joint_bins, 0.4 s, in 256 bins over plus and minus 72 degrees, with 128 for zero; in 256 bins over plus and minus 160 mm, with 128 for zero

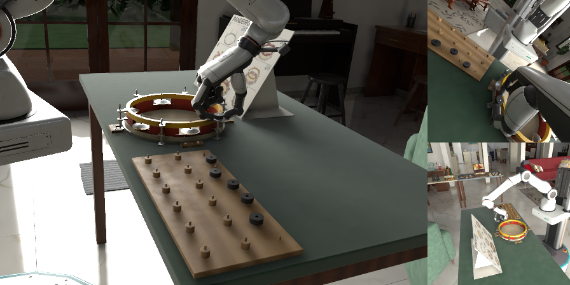R joints 15 48 75 -35 114 145, 561 -148 54, 1 1 -100, -95 32 -1, 14, tips 25 42 154, 25 90 156, 9 64 89, -14 61 79, -31 59 72. Torso joints 489. Base. Camera -146 -936 426, 61 69 -38, 76 -64 6

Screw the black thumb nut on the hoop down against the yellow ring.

113 116 150 102 102 89 25 127 129 128 128 128 128 128 127 140 128 123 136 128 126 133 128 128 128 128
